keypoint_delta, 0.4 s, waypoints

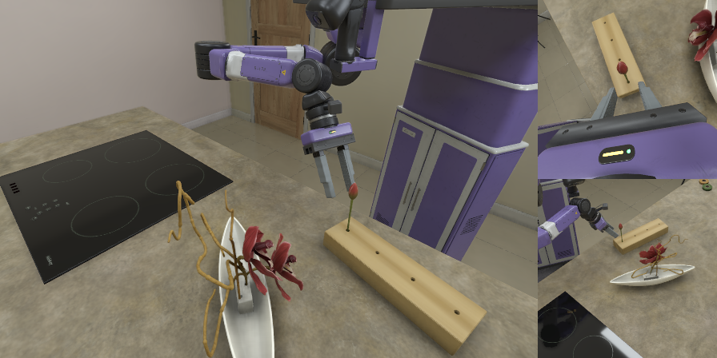R 162 376 515, 25 82 -52, -90 0 -43, 47. Camera 510, 0 56 83, 100 1 0

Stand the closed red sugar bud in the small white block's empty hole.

R521562460479500491519500510
